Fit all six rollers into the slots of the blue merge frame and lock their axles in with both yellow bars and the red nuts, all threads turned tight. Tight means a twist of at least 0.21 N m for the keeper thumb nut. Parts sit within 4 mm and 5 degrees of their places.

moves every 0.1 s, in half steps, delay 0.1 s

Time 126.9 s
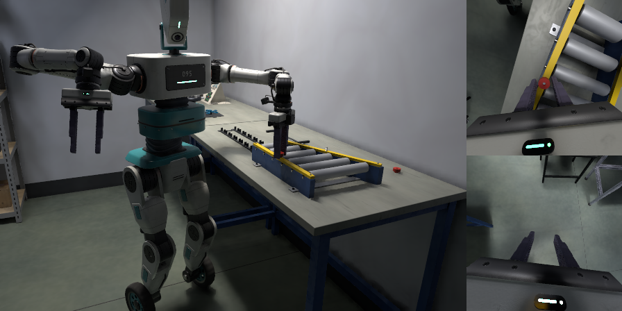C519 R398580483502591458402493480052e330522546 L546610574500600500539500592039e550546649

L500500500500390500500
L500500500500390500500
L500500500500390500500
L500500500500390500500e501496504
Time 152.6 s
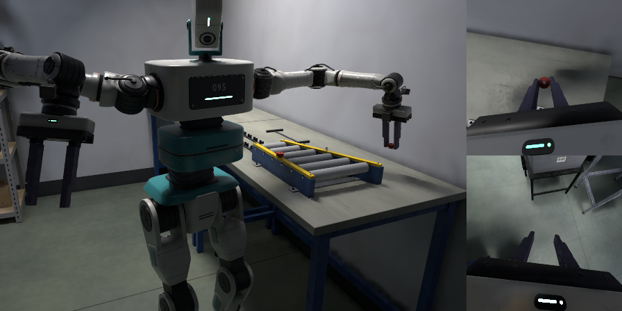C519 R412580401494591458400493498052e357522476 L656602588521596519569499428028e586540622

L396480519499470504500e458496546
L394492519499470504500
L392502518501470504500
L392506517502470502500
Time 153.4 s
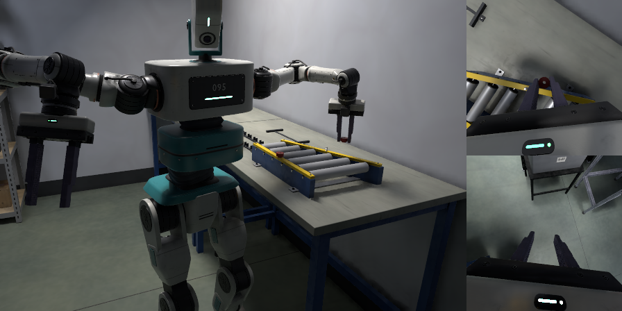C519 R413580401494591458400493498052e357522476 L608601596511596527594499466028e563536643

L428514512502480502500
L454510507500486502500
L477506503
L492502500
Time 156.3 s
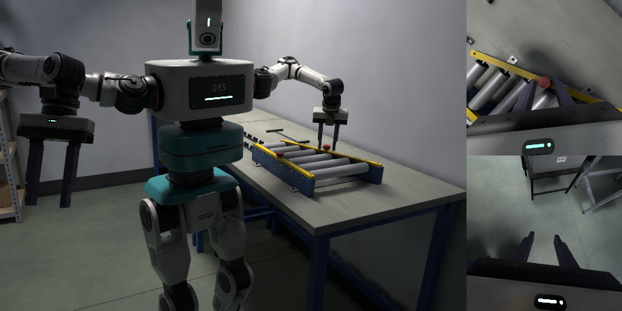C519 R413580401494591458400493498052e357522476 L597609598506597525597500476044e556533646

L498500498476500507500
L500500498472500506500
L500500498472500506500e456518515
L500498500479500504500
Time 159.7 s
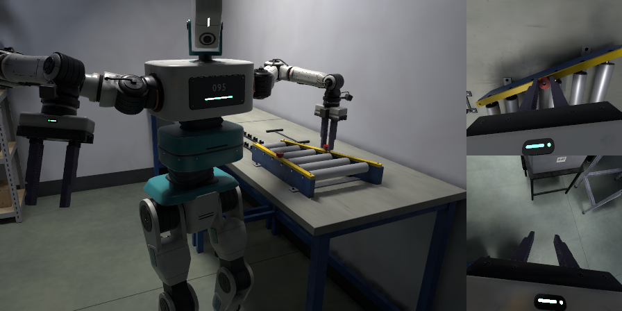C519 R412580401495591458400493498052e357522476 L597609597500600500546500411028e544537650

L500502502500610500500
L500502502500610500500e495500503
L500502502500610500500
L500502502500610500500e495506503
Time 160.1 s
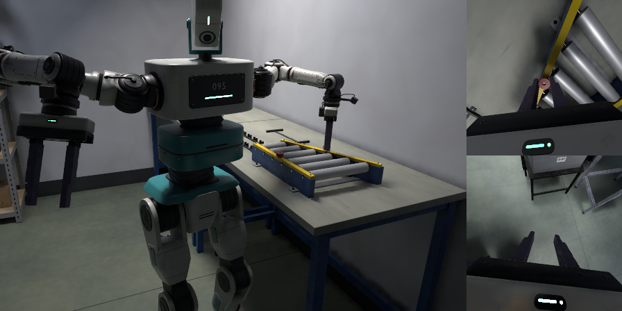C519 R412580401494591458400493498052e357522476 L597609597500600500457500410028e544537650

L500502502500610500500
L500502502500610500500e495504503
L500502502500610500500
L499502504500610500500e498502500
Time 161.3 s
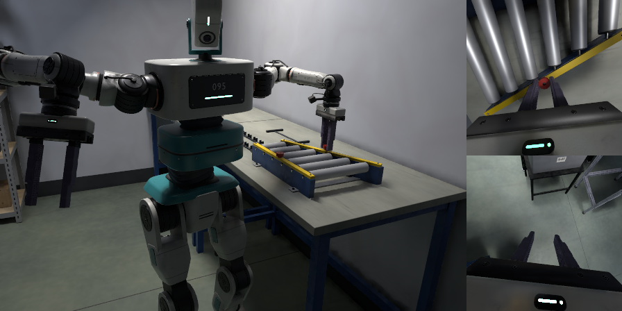C519 R412580401494591458400493498052e357522476 L597609597500600500471500596028e544538650

L502502502500608498500
L502502500500602500500e500508502
L502502500500564500500
hold
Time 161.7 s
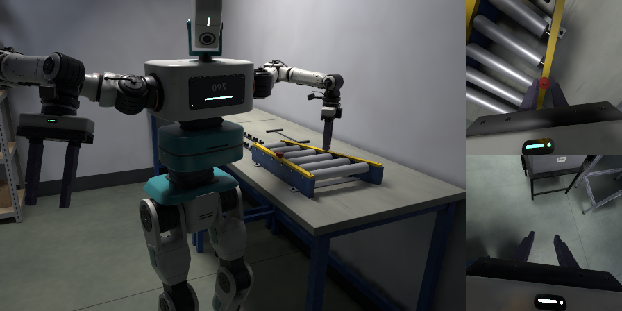C519 R412580401495591458400493498052e357521476 L597609597500600500554500584028e544539651

L502502500500504500500
hold
hold
L502502500500498500511
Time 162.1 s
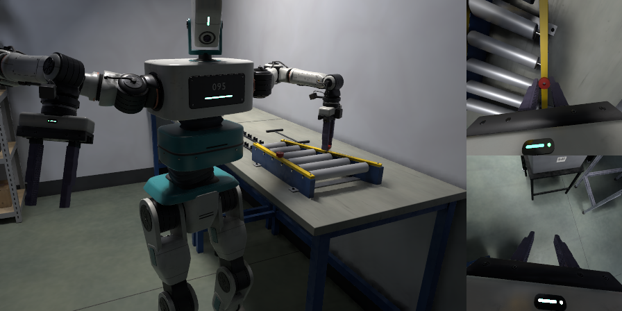C519 R412580401495591458400493498052e357521476 L597609597500600500558500581028e544539651

hold
hold
hold
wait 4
L500498500500492500500
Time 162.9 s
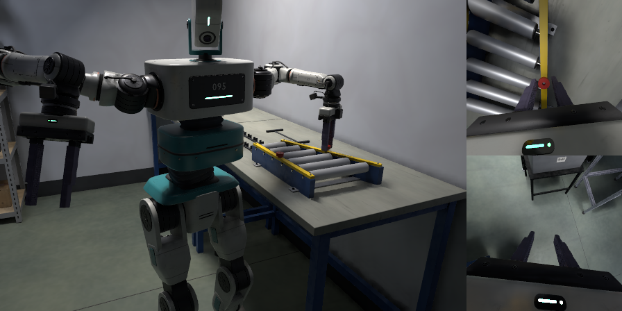C519 R413580401494591458400493498052e357521476 L597609597500600500558500582039e544539651

L500498500500454500500
L500500500500412500500e498500502
L500500500500394500500
L500500500500390500500e500500500
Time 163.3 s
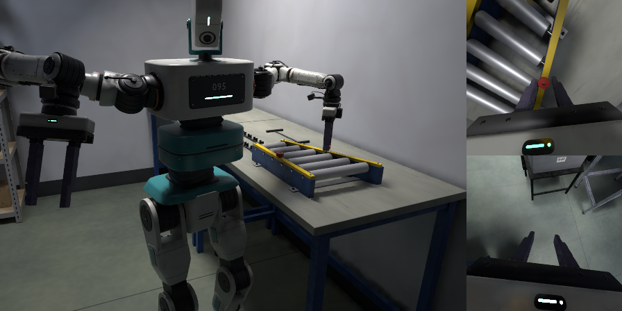C519 R413580401494591458400493498052e357522476 L597609597500600500517500599039e544539650

L500500500500390500500
L500500500498390500500e496502501
L500500500498390500500
L500500500500392500500e500500500
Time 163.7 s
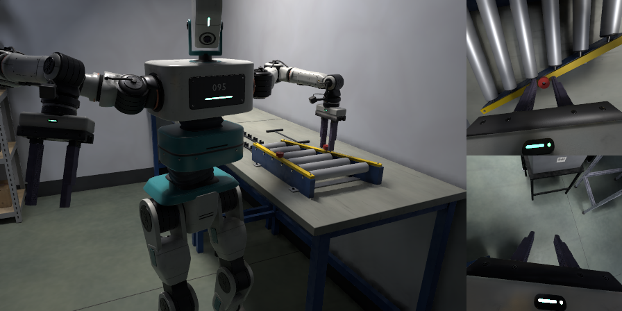C519 R413579401495591458400493498052e357522476 L597609597500600500447500585039e544539651

L500500498500392500500
L500500498500390500500e502500498
L500500500500390500500
L500500500500390500500e500498500
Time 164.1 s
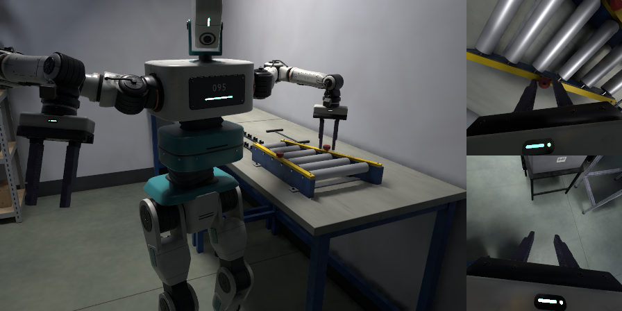C519 R413580401494591458400493498052e357523476 L597609597500600500400500507039e544538650

L500500500498390500500
L500500500498390500500e498500500
L500500502500390502500e500506502
L500500500500392502500
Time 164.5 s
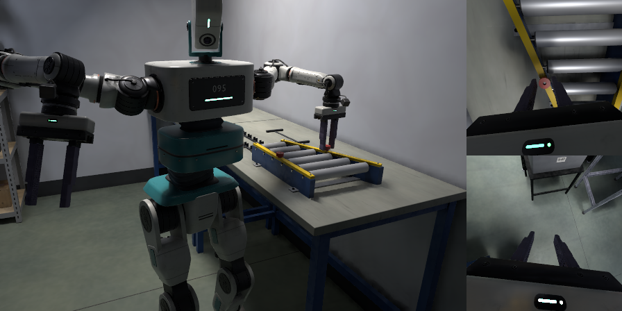C519 R412580401495591458400493498052e357522476 L597609597500600500428500431039e544538651

L500502500500392500500e498498502
L500502500500390500500
L500498500500390500500e500498498
Re500504500 L500498500500390500500
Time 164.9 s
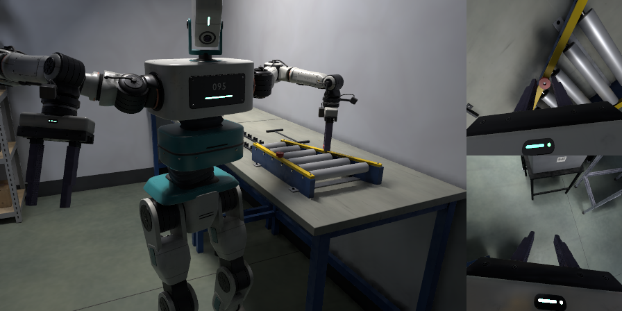C519 R412580401494591458400493498052e357522476 L597609597500600499502499400039e544537650

L498500500500390500500e498502502
L500500500500392500500
L500502500500392502500e505502497
L500500500500390502500
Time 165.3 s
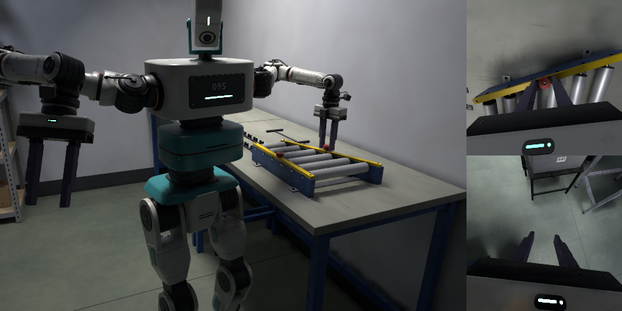C519 R412580401494591458400493498052e357522476 L597609597500600499575499434039e544537650

L500500500500390500500e500502500
L500498500500390500500
L500500500500390500500e505498497
L500502500500398502500
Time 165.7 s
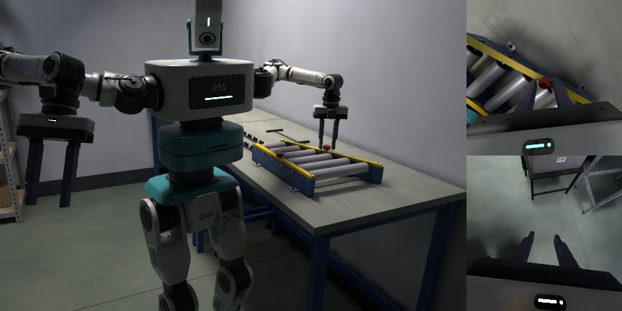C519 R413580401495591458400493498052e357522476 L597609598500600499599500512039e544537650

L500500498500438500500
L500500500500478500500
hold
L500500500500500500478
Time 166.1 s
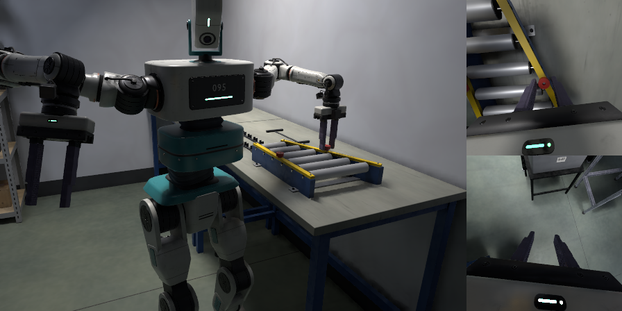C519 R412580401494591458400493498052e357522476 L597609597500600500588500548039e544536650

hold
hold
hold
L500500500500508500500
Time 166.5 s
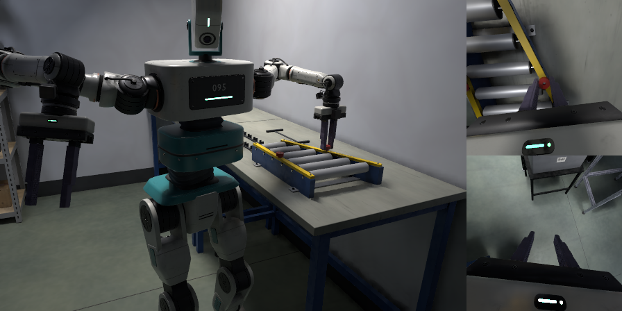C519 R412580401495591458400493498052e357522476 L597609597500600500588500548027e544536650

L500500500500546500500e502506498
L500500500500588500500
L500500502500606500500e500504500
L500500502500610500500
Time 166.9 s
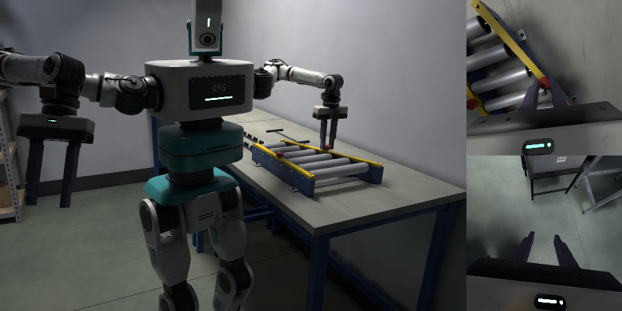C519 R413580401494591458400493498052e357522476 L597609597500600500600500506027e544537650

L500500500500610500500e500506502
Re500502500 L500500500500610500500
L500500500500610500500
L500500502500610498500
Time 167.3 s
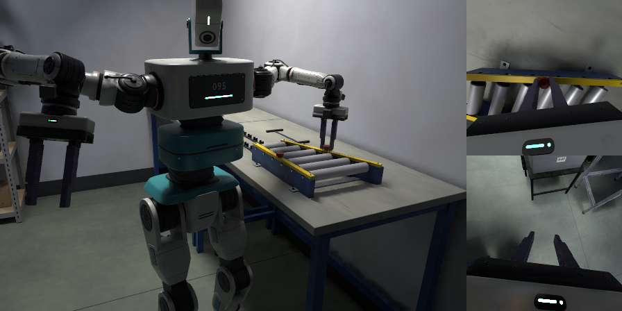C519 R412580401494591458400493498052e357521476 L597609597500600500578500438027e544538650

L500500502500610498500e496496501
L500500502500610500500
L500500502500610500500e500504500
L500500502500608498500
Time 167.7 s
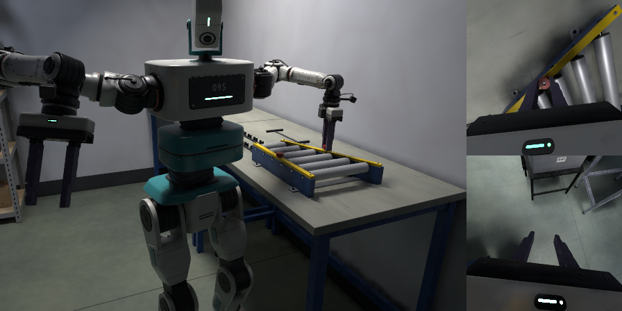C519 R413580401494591458400493498052e357522476 L597609597500600500506500400027e544537650

L500500502500608500500e498504502
L500500502500610500500
L500500502500610500500e498504502
L500500502500610500500
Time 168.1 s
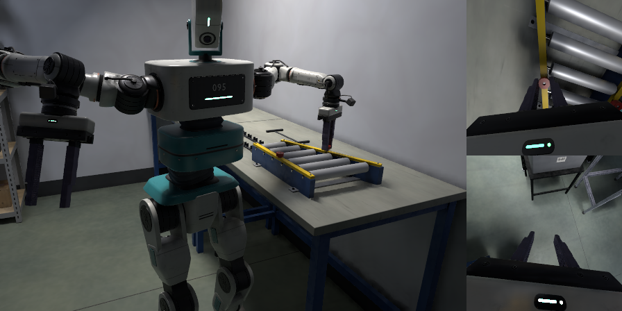C519 R413580401494591458400493498052e357522476 L597609597500600500423500436027e544538650

L500500502500610500500e498504502
L500500502500610500500
L500500502500610500500e498500502
L500500502500610500500
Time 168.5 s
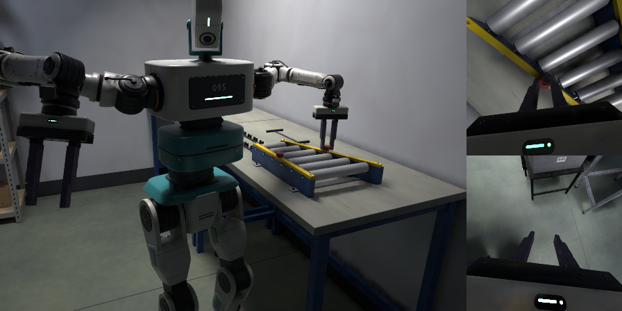C519 R413580401494591458400493498052e357522476 L597609597500600500401500514027e544538650

L502500502500610500500e502502498
L502500502500610500500
L502500502500610498500e500504498
L502500502500608498500
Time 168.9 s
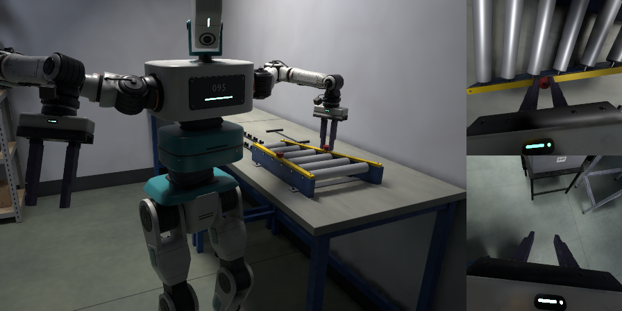C519 R412580401494591458400493498052e357523476 L597610597500600500444500583027e544538650

L502500502500608500500e497506504
L502500502500610500500
L502500502500610498500e500500498
L502500502500602498500
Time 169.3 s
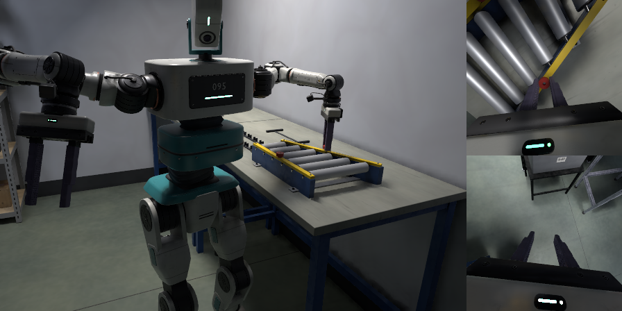C519 R413579401495591458400493498052e357521476 L597610597500600500513500599027e544539650

L502500502500564500500
hold
hold
hold
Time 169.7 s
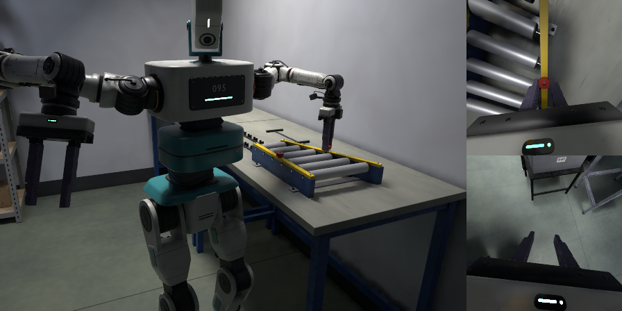C519 R412580401495591458400493498052e357523476 L597610597500600500558500581027e544538650

L502500500498500500513
hold
hold
hold
hold
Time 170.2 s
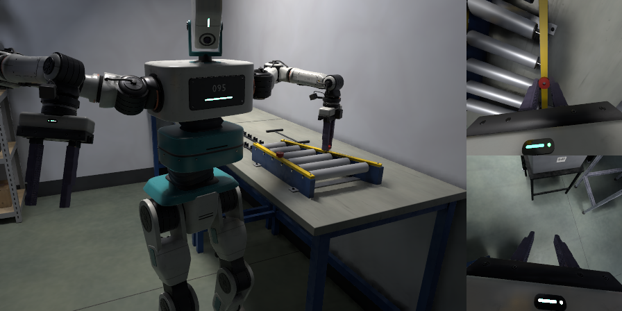C519 R412580401495591458400493498052e357523476 L597610597500600500559500581027e544538650

L500500500
L498500500500474500500
L498500500500430500500e498504502
L500500500500400500500
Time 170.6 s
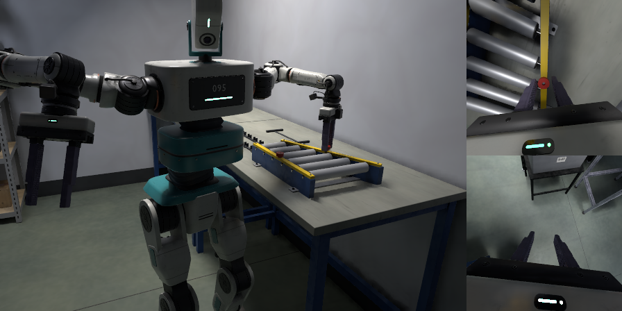C519 R413580401495591458400493498052e357522476 L597610597500600499545500589040e543539651

L502500500500392500500e502498498
L500500500500392500500e500504500
L500500500500390500500
L500500500500390502500e500498502
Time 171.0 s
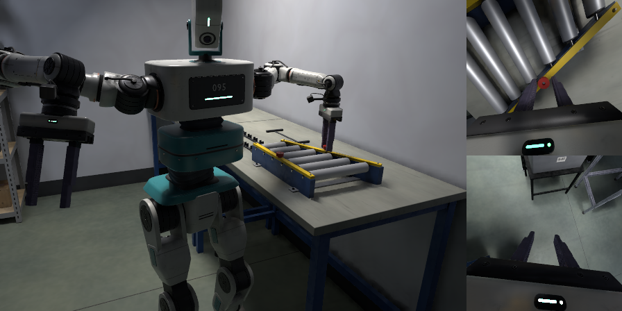C519 R413580401494591458400493498052e357522476 L597610597501600500466500594040e543538651

L500500498500390502500
L500500498500390500500e502500498
L500500500500392500500
L500500502500392500500e495504503
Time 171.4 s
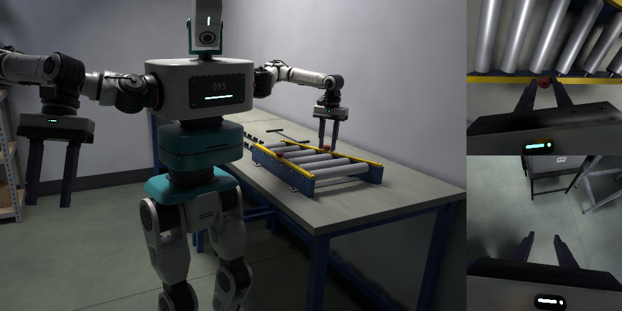C519 R413580401494591458400493498052e357522476 L597610597500600500408500538040e544538650

L500500500500390500500
L500500500500390500500e498502502
L500500500500390500500
L500500500500390500500
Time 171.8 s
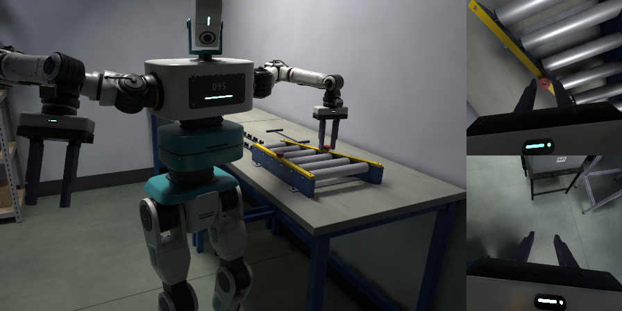C519 R413580401494591458400493498052e357522476 L597610597500600500409500457040e544538650

L500500500500390500500e500500500
L500500500500392500500
L500500500500392500500e498502502
L500500500500390500500
